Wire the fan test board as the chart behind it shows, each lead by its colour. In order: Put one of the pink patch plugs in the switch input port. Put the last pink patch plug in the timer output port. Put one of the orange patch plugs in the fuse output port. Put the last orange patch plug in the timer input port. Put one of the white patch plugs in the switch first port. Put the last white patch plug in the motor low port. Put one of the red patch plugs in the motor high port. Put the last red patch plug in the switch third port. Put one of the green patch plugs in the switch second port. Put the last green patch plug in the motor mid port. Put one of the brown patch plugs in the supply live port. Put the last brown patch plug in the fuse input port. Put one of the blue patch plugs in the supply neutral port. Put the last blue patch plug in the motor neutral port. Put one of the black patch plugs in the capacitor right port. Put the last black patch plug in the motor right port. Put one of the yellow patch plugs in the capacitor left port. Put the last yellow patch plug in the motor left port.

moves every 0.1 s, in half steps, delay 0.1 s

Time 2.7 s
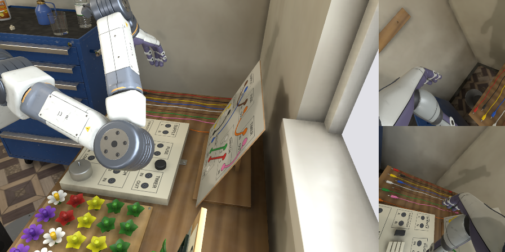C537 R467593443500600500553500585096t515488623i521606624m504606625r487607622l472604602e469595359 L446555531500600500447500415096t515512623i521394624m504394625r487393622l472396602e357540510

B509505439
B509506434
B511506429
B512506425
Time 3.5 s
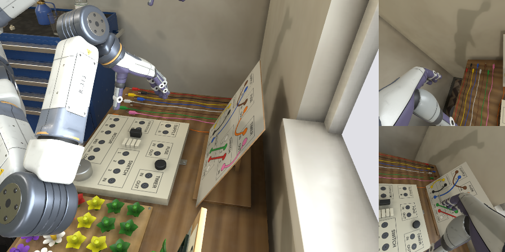C537 R470593401500600500582500557096t515488623i521606624m504606625r487607622l472604602e437596322 L485556489499600500418500443096t515512623i521394624m504394625r487393622l472396602e394540506

B511512413
B510513413
B509514414
B508514414
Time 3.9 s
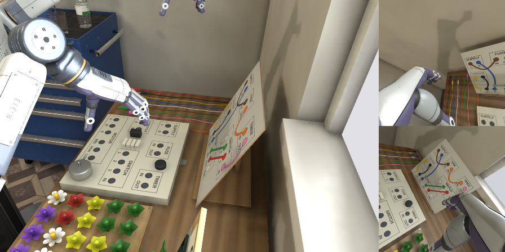C537 R460593376500600500594500535096t515488623i521606624m504606625r487607622l472604602e409596308 L497555458500600500406500465096t515512623i521394624m504394625r487393622l472396602e413540497

B507514416
B506514417
B505514420
B504513424
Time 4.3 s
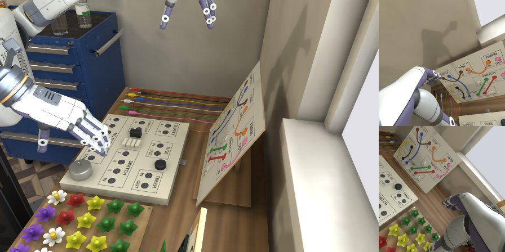C537 R443593356500600500599500510096t515488623i521606624m504606625r487607622l472604602e377596302 L499555426500600500401500489096t515512623i521394624m504394625r487393622l472396602e428540484

B503512429
B501511433
B501510438
B501509443
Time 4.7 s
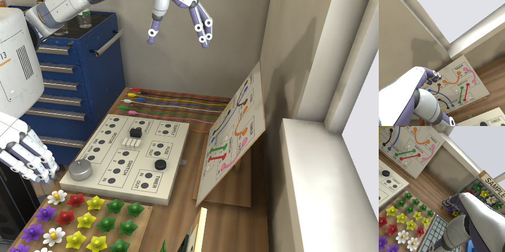C537 R424593342500600500599500489096t515488623i521606624m504606625r487607622l472604602e348596304 L494555399500600500401500511096t515512623i521394624m504394625r487393622l472396602e436540471

B500508449
B499507456
B500506463
B500505469
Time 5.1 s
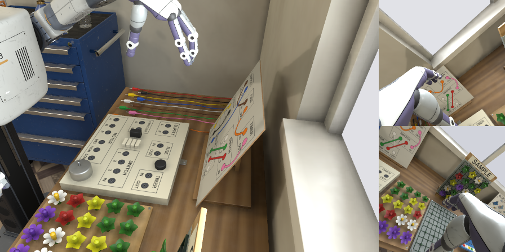C537 R408593334500600500597500474096t515488623i521606624m504606625r487607622l472604602e327596308 L486555380500600500403500526096t515512623i521394624m504394625r487393622l472396602e440540460

B499503477
B499502484
B500501491
hold
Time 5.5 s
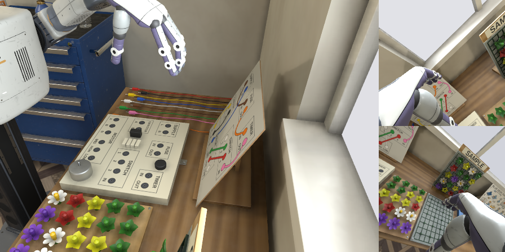C537 R399593332500600500594500467096t515488623i521606624m504606625r487607622l472604602e317595311 L480555371500600500405500533096t515512623i521394624m504394625r487393622l472396602e441540454

hold
hold
hold
hold
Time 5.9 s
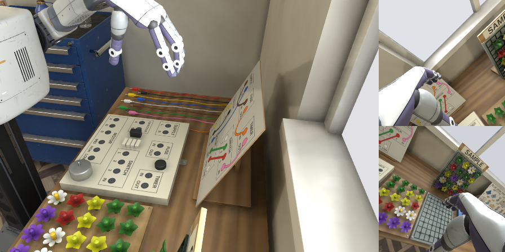C537 R399593331500600500594500467096t515488623i521606624m504606625r487607622l472604602e317595312 L480555371500600500406500533096t515512623i521394624m504394625r487393622l472396602e441540454

Lm500501500
Li498500500m500515500r500508501l500501501
Li496500500m500547485r500538496l502520507
Li495500500m501554465r502563471l505552498
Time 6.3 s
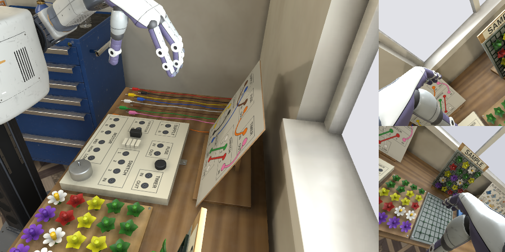C537 R399593331500600500594500467096t515488623i521606624m504606625r487607622l472604602e317595312 L480555371500600500406500533096t515512623i521394624m504398625r488395622l472396602e441540454

Lm502540454r502552450l507562471
Li498500500m502517465r502525452l505540452
Lr501504474l502512464
Ll500499483
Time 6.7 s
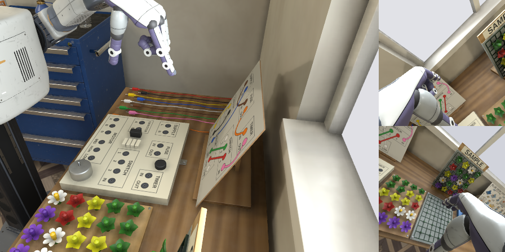C537 R399593331500600500594500467096t515488623i521606624m504606625r487607622l472604602e317595312 L480555371500600500406500533072t515512623i516396624m506455580r490460575l479462577e441540454

hold
R504504505501496498500 L499504506502502501500t500489501i500511501r500500499l500500497
R514510512505492496500 L497512517503506502500e513494526
R530522524510482490500 L494526536506512506500t500486501i500514501e524488552
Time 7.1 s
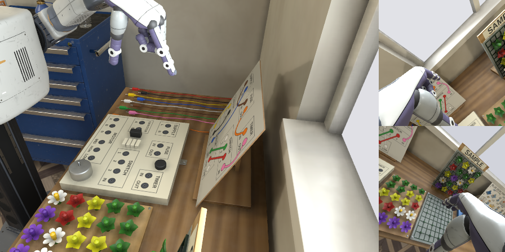C537 R399593332500600500595500467096t515488623i521606624m504606625r487607622l472604602e316596312 L480555371500600500406500534067t515509624i515398625m506457574r490460567l478461560e441540454

R551534540517470482500 L491544557510520510500t500488500i500513500e538492576
R567548556523458476500 L486560579515528513500t500487500i500513500e551510593
R582558567527450472500 L484574594516536516500t500488500i500512500e560530605
R587564569529446468500 L483578600515538518500t500488500i500512500e557544607
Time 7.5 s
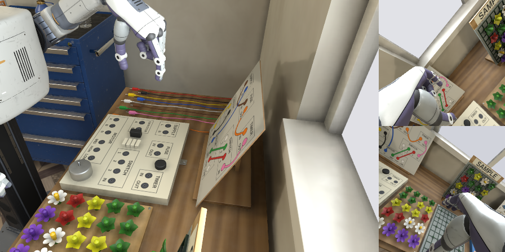C537 R409599340510599512599492486096t515488623i521606624m504606625r487607622l472604602e316601313 L477564382495600508411492545041t515492624i515417625m506457574r490460566l478461560e448540468

R591564571529444468500 L482580602514538519500t500490500i500512500e549550605
R581558564526450471500 L481574595513536519500t500491500i500507500
R566546546521464475500e531480485 L484564582510532519500t500492500i500505500
R550536533518474480500e546546500 L486556570506528517500t500497499i500506499
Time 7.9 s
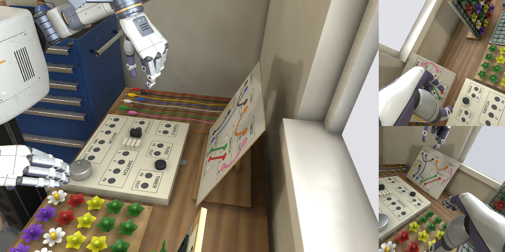C537 R426612355520591536594472520096t515488623i521606624m504606625r487607622l472604602e319600312 L473579403487597520428477565021t515479625i515430625m506457574r490460566l478461560e459549489

R543530529516476484500e559592513 L485558572506528517500t500499500i500502500
R537526528511478488500e555596520 L483566584504532518500t501487497i502513497m500499499r500499499l501499499
R527518522508484491500 L481576599502536522500t500499500i500499500m500499500l501500500e510578593
R514508512 L481580608498536524500t500491498i500508498m500500499r500500499e501584601
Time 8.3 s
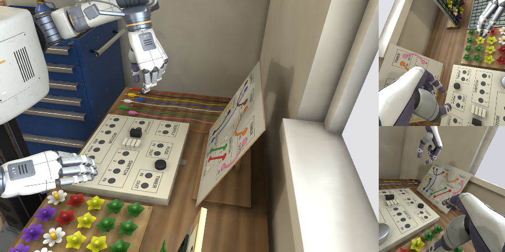C537 R436618361522584550585458532096t515488623i521606624m504606625r487607622l472604602e329613313 L470592418480594527447466578011t515473624i516436625m506457574r490460566l478461559e462559505

R503502504 L478582609495536525500t499505501i498493501m500500501r500500501e488582608
L477580606491534525500i499495501e475570605
L478580605488534525500
L482580607484532525500t500502501
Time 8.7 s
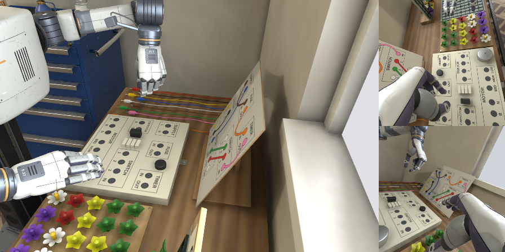C537 R437619363523583552583456534096t515488623i521606624m504606625r487607622l472604602e331617314 L465608441472591530474463589011t515471624i515435625m506456574r490460566l479461560e460575526

L481580608480530523500
L480582610477526524500
L479580607474524522500
L481580608472522521500
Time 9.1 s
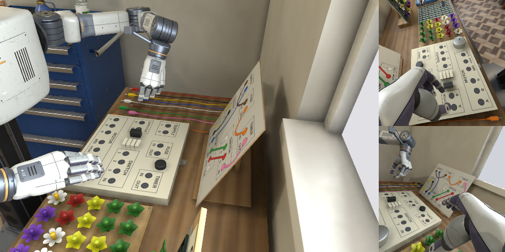C537 R437619363523583552583456534096t515488623i521606624m504606625r487607622l472604602e331617314 L461625463463589525499473596014t515473625i515434625m506456575r490460566l479461560e449588548

L480580601470518520500e426516571
L480580585474512518500e442508550
L480576564481508514500e459508532
L482568540489506512500e477512517
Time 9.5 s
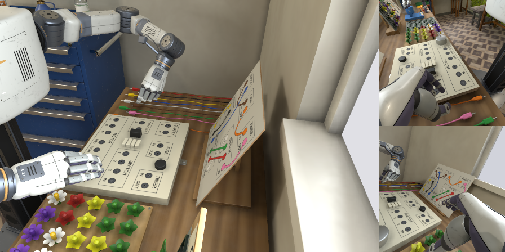C537 R437619363523583552583456534096t515488623i521606624m504606625r487607622l472604602e331617314 L456641482452587512514494599014t515473625i515434625m506456575r490460566l479461560e434592563

L486554522495504509500e490512506
L490538506499502506500e501508498
L493522501e501504498
hold
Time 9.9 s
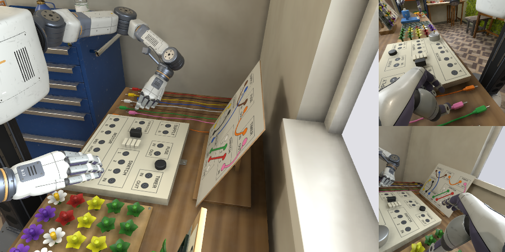C537 R437619363523583552583456534096t515488623i521606624m504606625r487607622l472604602e331617314 L453652488447584509517500599014t515473625i515434625m506456575r490460566l479461560e432595564

hold
L500500500
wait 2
L498504503501498503500
L493512508502498508500
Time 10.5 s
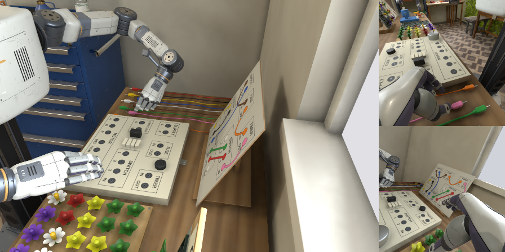C537 R437619363523583552583456534096t515488623i521606624m504606625r487607622l472604602e331617314 L453654488446584509517500599014t515473625i515434625m506456575r490460566l479461560e432595564

L484522516504498514500
L479530521504498518500
L479528521502498517500
L485522515502498513500
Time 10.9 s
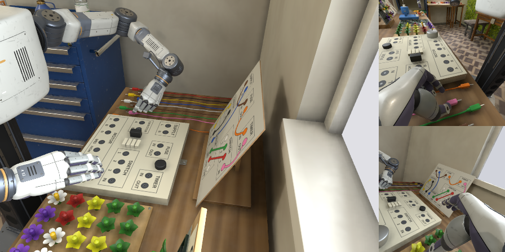C537 R437619363523583552583456534096t515488623i521606624m504606625r487607622l472604602e331617314 L450657491439579510515499599014t515473625i515434625m506456575r490460566l479461560e431596564

L492510507501498507500
L496504503
hold
hold
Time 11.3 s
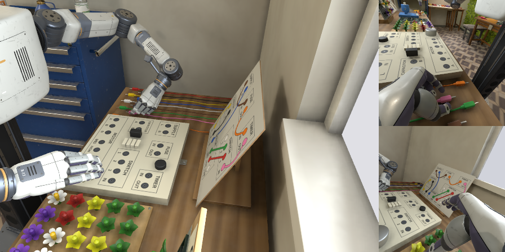C537 R437619363523583552583456534096t515488623i521606624m504606625r487607622l472604602e331617314 L447660493434575509514500599014t515473625i515434625m506456575r490460566l479461560e431597565

L500502500
L500506500
L501510498
L501512498
L500512500500502500500
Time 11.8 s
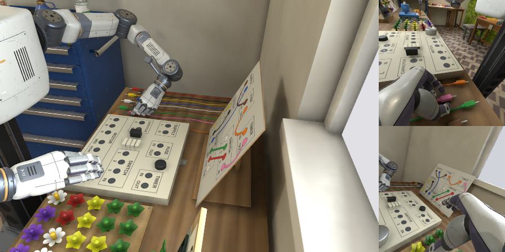C537 R437619363523583552583456534096t515488623i521606624m504606625r487607622l472604602e331617314 L447661493434575509514500599014t515473625i515434625m506456575r490460566l479461560e431598564

L499512502
L500512500
L498498499
L497498501
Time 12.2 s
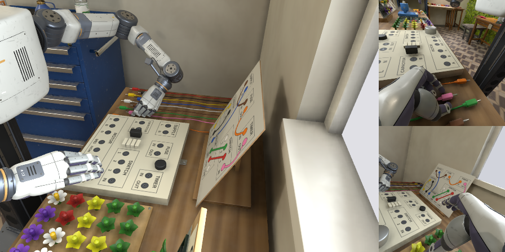C537 R437619363523583552583456534096t515488623i521606624m504606625r487607622l472604602e331616314 L448663493434575510515500599013t517473625i516434625m506456575r490460566l479461560e432598564

Lt498500500
hold
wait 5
L500500500t500494499i500504500
Lt500494500
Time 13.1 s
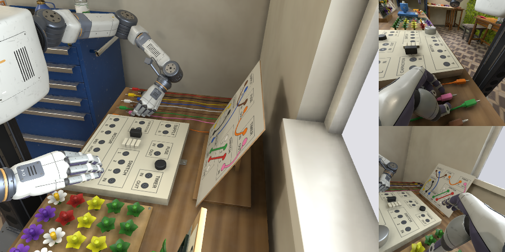C537 R437619363523583552583456534096t515488623i521606624m504606625r487607622l472604602e331617314 L447662493434575510515500599014t515473625i515434625m506456575r490460566l479461560e431598564

L500502500i500504500
L500504500t500496500i500504500
Lt499495500i500504500
Lt499495500i500504500
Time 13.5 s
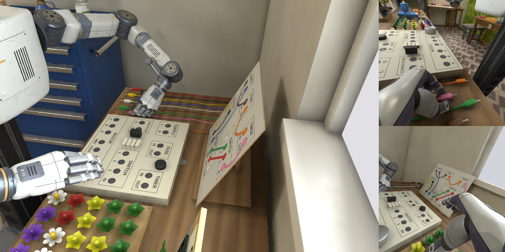C537 R437619363523583552583456534096t515488623i521606624m504606625r487607622l472604602e331617314 L447662493434575510515500599006t516468625i515438625m506456575r490460566l479461560e431598564

Lt499495500i501504500
L498504499t499498499i500501500
Lt499491496i501508497m500500498r500500498l500499499
Lt500483493i503515494m500500497r500500497l500500497
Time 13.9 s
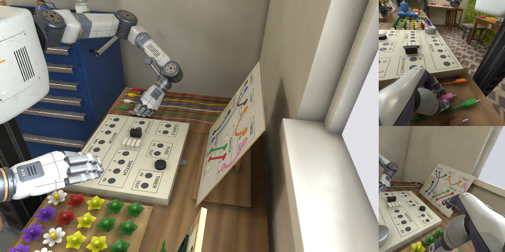C537 R437619363523583552583456534096t515488623i521606624m504606625r487607622l472604602e331617314 L448662493435575510515500599002t517466625i516441626m506456575r490460566l479461560e431598564

L500500500t501475490i504523490m500500497r500500497
L502494501499500497500t502471487i505527486m500500497r500500497l501500497
L504476500499500493500t502474489i503525488m500500497r500500497
L510456499499500486500t502483494i501518493m500500497r500500497l501499498
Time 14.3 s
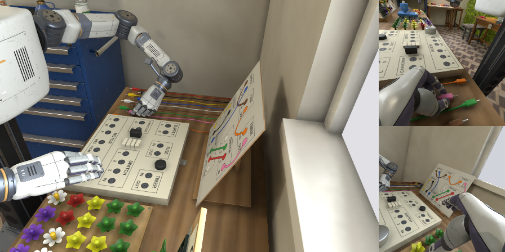C537 R437619363523583552583456534096t515488623i521606624m504606625r487607622l472604602e331617314 L447662493435575510515500599000t515463624i518442625m507456571r490460563l479461557e431598564

L511430497497500477500t503488496i501513495m500500497r500500497l500500498
L506406497495500472500m500500497l500500498
L497386498496500470500i502513495m500500497r500499497l500500498
L482376499497500473500m500500497l500499498
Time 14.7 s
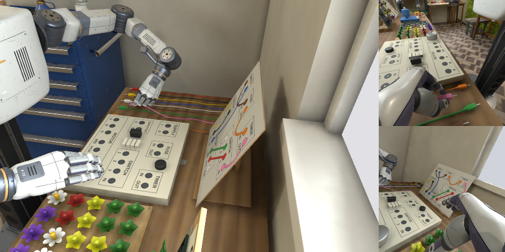C537 R437619363523583552583456534096t515488623i521606624m504606625r487607622l472604602e331617314 L450649492446584508515500599000t516464624i516442625m507456567r490460560l479461554e427592568

L469372499497500477500t501485495i502514495m500500497
L462368499496500479500t502482493i503517493r499499498l500499499
L459368500496500482500t502479492i504520492m500499498l500499499
L456370501497500485500t502476490i504523490r500499499
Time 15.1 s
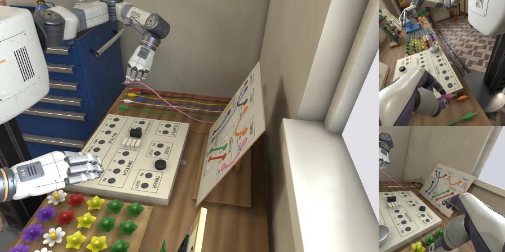C537 R437619363523583552583456534096t515488623i521606624m504606625r487607622l472604602e331617315 L445623492463593506515500599000t516464624i516442625m507456564r490459557l479460552e417583574

L456370501497500485500t503474488i503526487r500498499l500499499
L457370499496500482500t505472487i502529485
L463388488494506483500
L470414472491516483500t507472487i504528485
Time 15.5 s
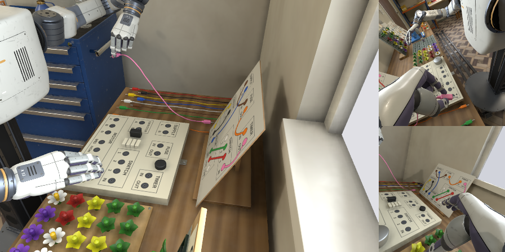C537 R437619363523583552583456534096t515488623i521606624m504606625r487607622l472604602e331617315 L437597492475597504515500599000t514462624i517442625m507455563r490457556l478458551e413580576

L484456447485532485500i506527486e562502468
L500498422479546484500e576502458
L511534403475556484500
L515556391471560482500
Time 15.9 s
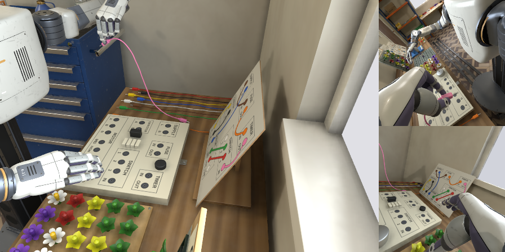C537 R437619363523583552583456534096t515488623i521606624m504606625r487607622l472604602e331617314 L433586482488599498534506594000t518463624i516443625m507455563r490457556l478458550e424580571

L518566386469562482500
L521568385466562483500t501472486
L521570385464560482500
L522568386464558482500
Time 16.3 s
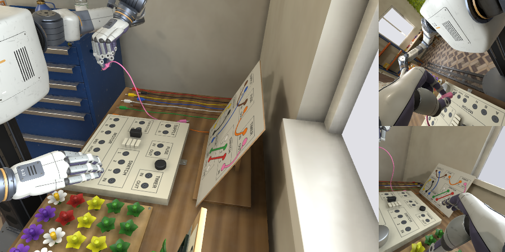C537 R437619363523583551583456534096t515488623i521606624m504606625r487607622l472604602e331616314 L437599459495598480572517567000t519463624i516443625m507455563r490457556l478458550e443587555

L521568385461556483500e559562395
L522568386461556483500e547560396
L521570388460554482500
L521568388460552482500t500472487i506528486
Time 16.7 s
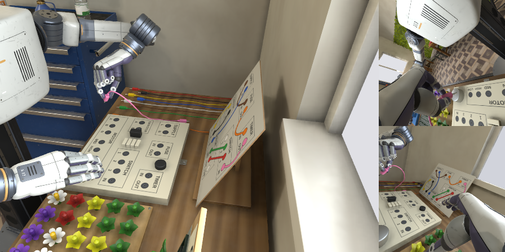C537 R437619363522583551583456534096t515488623i521606624m504606625r487607622l472604602e331616314 L441612434493590457594520528000t519463624i516443625m507455563r490457556l478458550e456599533

L522570386459552484500
L524570387459550484500e508552383
L522574400460544485500e499542399
L516578418466536488500
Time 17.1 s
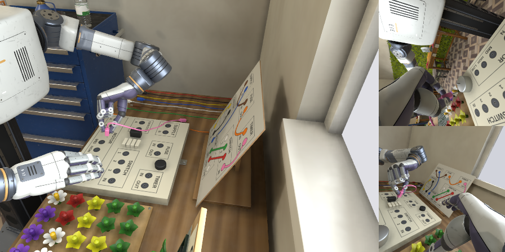C537 R437619363522583552583456534096t515488623i521606624m504606625r487607622l472604602e331617314 L445626411483576438599512488000t519463624i516443625m507455563r490457556l478458550e459612510

L512576445477524492500
L508570470487514495500
L504554489
L500536496t499475490i505525488
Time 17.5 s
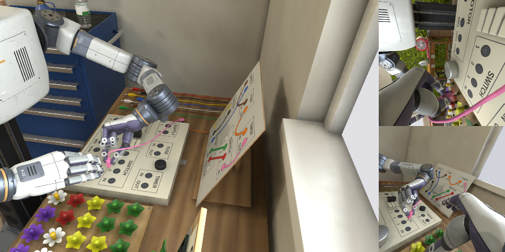C537 R437619363523583552583456534096t515488623i521606624m504606625r487607622l472604602e331617314 L447641397474565429594502467000t519463624i516443625m507455563r490457556l478458550e457620496

L501518498499500497500t497483494i503518493
Lt497488496i502513495
hold
Lt501485495
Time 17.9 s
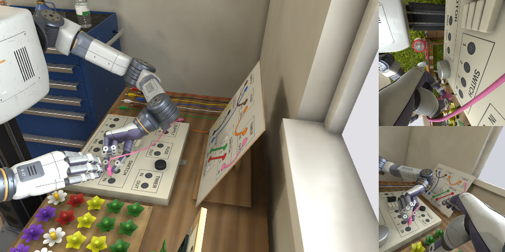C537 R437619363523583552583456534096t515488623i521606624m504606625r487607622l472604602e331617314 L447646397474565429594501466000t516464624i516442625m507455563r490457556l478458550e456622495

hold
hold
L502506501499498506500
L502514501496498511500
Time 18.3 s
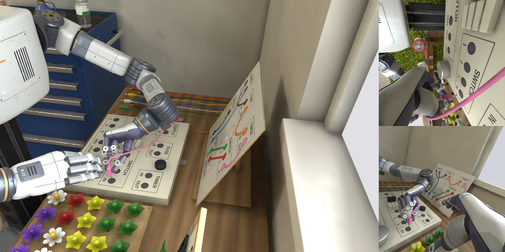C537 R437619363523583552583456534096t515488623i521606624m504606625r487607622l472604602e331617314 L447646397474565429594501466000t515464624i516442625m507455563r490457556l478458550e456622495

L502516501497500510500
L500512500
L498510499
L498510499
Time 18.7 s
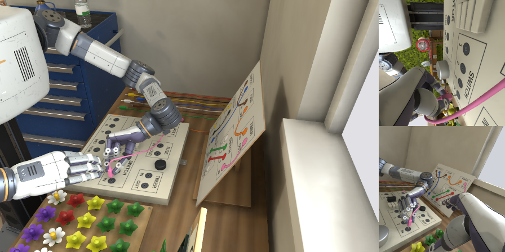C537 R437619363523583552583456534096t515488623i521606624m504606625r487607622l472604602e331617314 L448649397471562427594506467000t515464624i516442625m507455563r490457556l478458550e455624495

L500506500
hold
L500502500
hold
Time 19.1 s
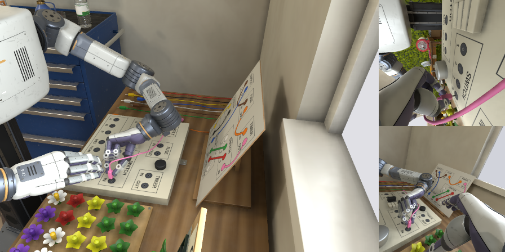C537 R437619363523583552583456534096t515488623i521606624m504606625r487607622l472604602e331617314 L447650397471562427594505467000t515464624i516442625m507455563r490457556l478458550e454624495

hold
L500506500501500503500
L500510500502500505500t502484494i503515494e501498498
L503514499504500509500t502481493i503518493
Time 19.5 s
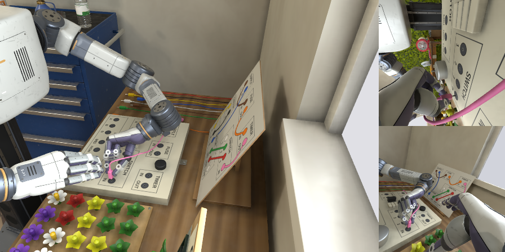C537 R437619363523583552583456534096t515488623i521606624m504606625r487607622l472604602e331617314 L447650397470562427594506467000t515463624i516442625m507455563r490457556l478458550e454625495

L504514497505500512500t504478491i504521491
L504516497507500516500t505476490i505524489
L503514499506500517500t505473488i505527487
Lt506471486i506529485
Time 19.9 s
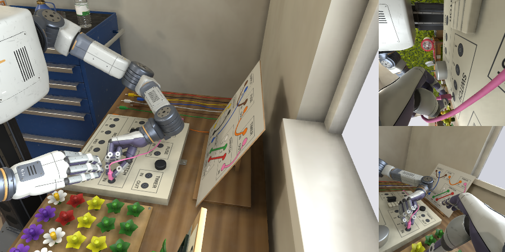C537 R437619363523583552583456534096t515488623i521606624m504606625r487607622l472604602e331617314 L448652397465561429593514467000t513462624i516442625m507455563r490457556l478458550e454625493

Lt507471487
L501510498t509472487
hold
hold
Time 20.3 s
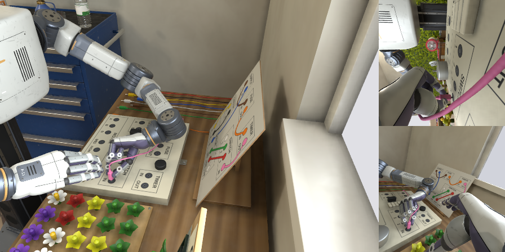C537 R437619363523583552583456534096t515488623i521606624m504606625r487607622l472604602e331617315 L448652397462561430592519467000t512462623i516442625m507455563r490457556l478458550e454625492

L500504500t505485495i503516494
L500500500t499500500i500501500
L498492499504500497500t500502500i500498500
L497484496506502497500t500504500i499496500
L495476493509502496500
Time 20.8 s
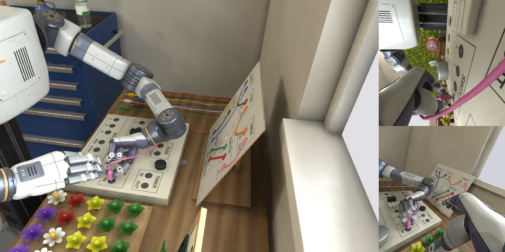C537 R437619363523583552583456534096t515488623i521606624m504606625r487607622l472604602e331617314 L448652397463562431593519467002t511464624i516440626m507455563r490457556l478458550e454625492

L495474493510502494500t503498500i500503499m499502512r500503510l501503509
L497482494507502495500t504491499i501509498m500502510r500503509l501503508
L499490497506502497500t503499500i501504500m500500509r500502508l501502507
Lt501497499i500503499m500499502l500500502
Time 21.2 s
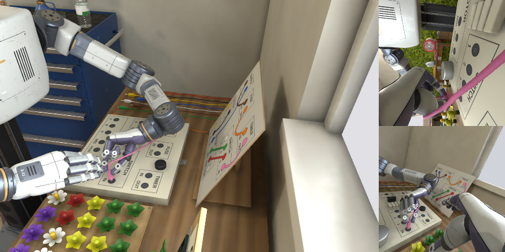C537 R437619363523583552583456534096t515488623i521606624m504606625r487607622l472604602e331617314 L447647396464567435593518467000t514463624i516442625m506457571r490460563l479461557e456622490

L500502500t501491497i501508497m500500498r500499498l500499498
L500504500t501493498i501506498r500500497l501500497
L500504500m500500497r500500497l501499497
L502506501t501494498i501506498m500500497r500500497l501499498
